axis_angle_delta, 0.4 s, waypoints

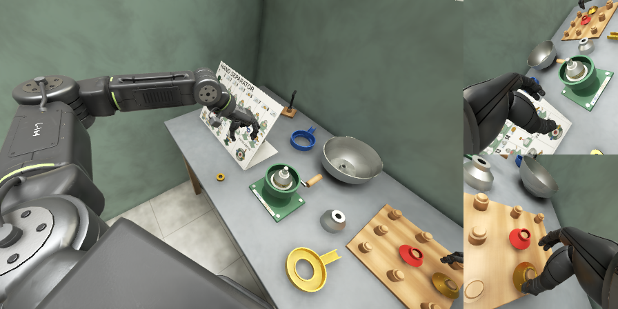R 438 -446 849, 0 0 -100, 93 36 0, 69, tips 13 -2 104, 20 80 105, 5 80 105, -8 34 55, -18 33 50. L 502 196 1001, 0 0 -100, -64 77 0, 46, tips 12 -10 105, 20 -68 105, 5 -69 105, -8 -34 55, -18 -33 50. Base. Head 28 50. Camera 120 35 1415, 56 30 -77, 47 -88 0

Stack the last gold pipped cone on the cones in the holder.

right position: -0.2 -2.1 -2.6; rotation: -0.60 -0.26 0.76 0.7; gripper: 6.9; thumb: 0.0 0.0 0.0; index: 0.0 0.0 0.0; middle: 0.0 0.0 0.0; ring: 0.0 0.0 0.0; little: 0.1 -0.1 0.0
left position: 0.0 0.0 0.0; thumb: 0.0 0.0 0.0; index: 0.0 0.0 0.0; little: 0.0 0.0 0.0
base: 0.0 0.0 0.0
